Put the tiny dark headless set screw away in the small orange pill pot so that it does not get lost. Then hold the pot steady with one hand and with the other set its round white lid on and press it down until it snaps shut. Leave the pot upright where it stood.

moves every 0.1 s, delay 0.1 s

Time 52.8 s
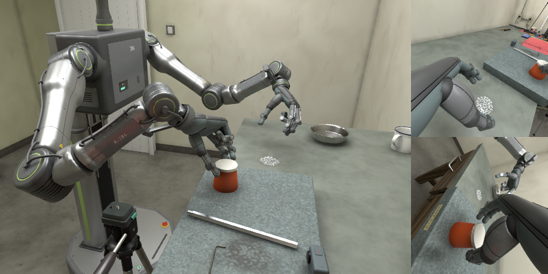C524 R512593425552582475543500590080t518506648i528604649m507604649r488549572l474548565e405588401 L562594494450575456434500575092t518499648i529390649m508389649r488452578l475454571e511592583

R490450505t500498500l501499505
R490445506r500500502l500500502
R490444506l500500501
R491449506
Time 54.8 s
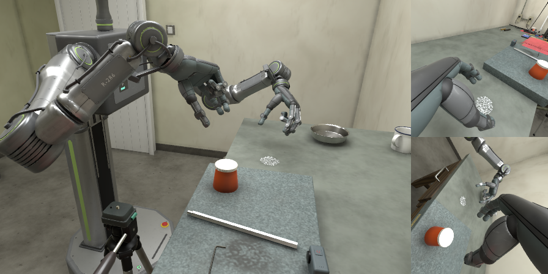C524 R507561428552582475543500590091t518501648i528610649m507610649r488548578l474546571e408563392 L562594494450575456434500575092t518499648i529390649m508389649r488452578l475454571e511592583

done
